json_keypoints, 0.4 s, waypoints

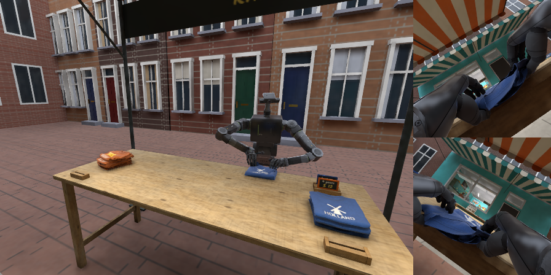R 570 -48 15, 74 19 -64, 64 7 76, 5, tips 16 39 123, 21 59 126, 4 58 125, -12 54 122, -28 54 109. L 589 77 7, 83 -32 -46, -44 15 -89, 35, tips 15 -24 124, 21 -73 125, 4 -75 125, -12 -72 122, -28 -74 110. Base. Camera 1970 59 545, -92 -32 -22, -33 94 0
{"right": {"points": [481.0, -71.0, 91.7, 562.3, -48.4, 5.5, 578.1, -46.8, 24.3], "thumb": [16.1, 39.1, 123.2], "index": [21.0, 58.8, 125.6], "middle": [3.9, 58.5, 125.1], "ring": [-12.4, 53.6, 122.0], "little": [-28.0, 54.1, 109.3]}, "left": {"points": [489.0, 114.6, 62.3, 576.7, 80.6, -17.0, 600.5, 72.7, 31.4], "thumb": [15.5, -24.2, 123.8], "index": [21.1, -72.6, 125.4], "middle": [4.0, -74.9, 125.0], "ring": [-12.4, -71.9, 121.6], "little": [-27.7, -74.4, 109.6]}, "base": [0.0, 0.0, 0.000]}

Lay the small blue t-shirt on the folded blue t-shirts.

{"right": {"points": [481.3, -71.0, 90.7, 563.8, -48.4, 6.0, 576.6, -47.0, 21.2], "thumb": [18.0, 58.2, 115.1], "index": [20.2, 45.0, 120.5], "middle": [4.2, 52.3, 123.2], "ring": [-12.3, 52.7, 121.7], "little": [-27.9, 54.0, 109.3]}, "left": {"points": [491.5, 113.9, 74.5, 581.4, 78.0, 2.9, 591.5, 74.9, 19.9], "thumb": [16.9, -46.6, 118.4], "index": [20.1, -58.6, 122.7], "middle": [4.1, -65.3, 124.1], "ring": [-12.4, -66.1, 121.6], "little": [-27.7, -67.3, 109.6]}, "base": [0.1, 0.0, 0.000]}
